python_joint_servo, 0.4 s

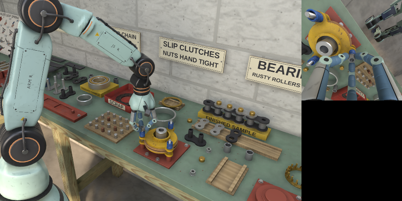R joints 26 3 118 6 49 -139, 336 -162 111, 0 -1 -100, -34 94 -1, 20, tips 0 -17 147, 15 9 147, -16 10 146. Torso joints 160. Base. Camera -337 -685 707, 71 51 -49, 59 -81 0
arm.servo_j([0.446, 0.051, 2.063, 0.105, 0.848, -2.427])
arm.gripper.move(0.020)
arm.move_thumb(0.000, -0.017, 0.147)
arm.move_index(0.015, 0.009, 0.147)
arm.move_middle(-0.016, 0.010, 0.146)
torso.move(0.160)
base.move(0.000, 0.000, 0.000)

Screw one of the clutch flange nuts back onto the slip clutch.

arm.servo_j([0.445, 0.051, 2.063, 0.105, 0.849, -2.384])
arm.gripper.move(0.000)
arm.move_thumb(0.000, -0.016, 0.146)
arm.move_index(0.014, 0.008, 0.146)
arm.move_middle(-0.011, 0.007, 0.147)
